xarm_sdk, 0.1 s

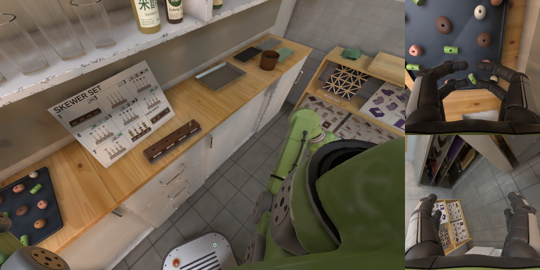R 215 -615 101, -44 -61 -66, -1 74 -68, 126, tips 18 -74 147, 18 74 147, -18 74 147, -18 -74 147. L 528 586 91, 0 0 -100, 98 22 0, 14, tips 18 15 130, 18 -15 131, -18 -15 131, -18 15 130. Base. Head -21 53. Camera 102 -26 669, 56 -21 -80, -36 -93 0
right.set_servo_cartesian([214.6, -614.8, 101.2, -134.2, -19.4, 162.0])
right.set_gripper_position(850)
right.move_thumb(18.4, -73.9, 146.7)
right.move_index(18.4, 73.7, 146.7)
right.move_middle(-18.4, 73.8, 146.7)
right.move_ring(-18.4, -73.7, 146.7)
left.set_servo_cartesian([527.5, 586.3, 90.5, -179.9, 0.1, 102.5])
left.set_gripper_position(94)
left.move_thumb(18.5, 15.1, 130.4)
left.move_index(18.4, -14.8, 130.9)
left.move_middle(-18.4, -15.1, 130.7)
left.move_ring(-18.4, 14.8, 130.4)
base.move(0.0, 0.0, 0.0)
head.move(-20.8, 53.0)

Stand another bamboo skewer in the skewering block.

right.set_servo_cartesian([214.8, -617.9, 99.1, -134.4, -19.5, 162.0])
right.move_thumb(18.4, -73.8, 146.7)
right.move_index(18.4, 73.6, 146.7)
right.move_middle(-18.4, 73.6, 146.7)
right.move_ring(-18.4, -73.6, 146.7)
left.set_servo_cartesian([528.1, 583.2, 92.3, -180.0, -0.1, 102.5])
left.set_gripper_position(96)
left.move_thumb(18.4, 15.3, 130.9)
left.move_index(18.4, -15.0, 131.0)
left.move_middle(-18.4, -15.3, 130.8)
left.move_ring(-18.4, 15.3, 131.2)
base.move(-1.0, 16.1, 0.7)
